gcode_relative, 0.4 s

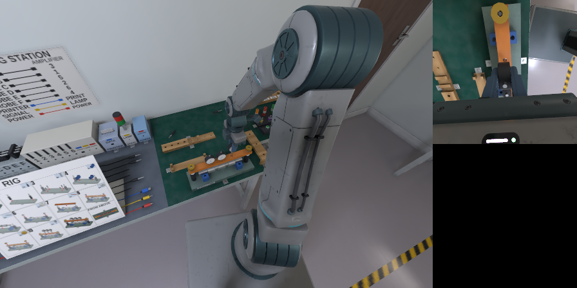R 435 2 185, 0 0 -100, -97 -23 0, 18. Base. Head -9 52. Camera -2 139 774, 61 -9 -78, -15 -99 0

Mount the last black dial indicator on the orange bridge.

G91 G1 X0.2 Y0.1 Z-10.5 A0.0 B0.0 C0.0 S0.0
